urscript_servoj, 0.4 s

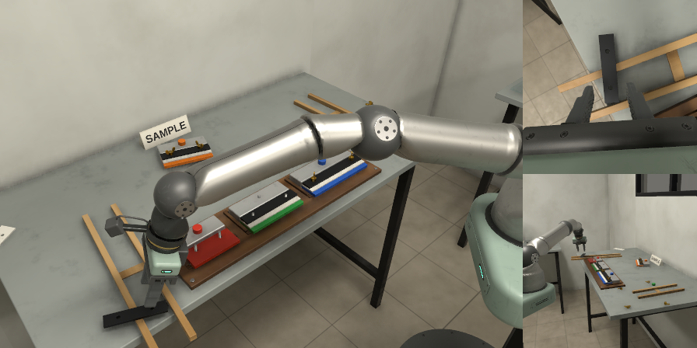R joints -10 72 43 37 -44 60 8, 779 308 77, 31 16 -94, 46 -89 0, 44. Torso joints 535. Camera 481 813 768, 13 -78 -61, -99 -17 0
servoj([-0.1740, 1.2644, 0.7502, 0.6462, -0.7757, 1.0435, 0.1472])
rq_move(153)
set_torso([0.535])

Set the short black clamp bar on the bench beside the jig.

servoj([-0.1834, 1.3160, 0.7306, 0.6331, -0.7779, 0.9985, 0.1452])
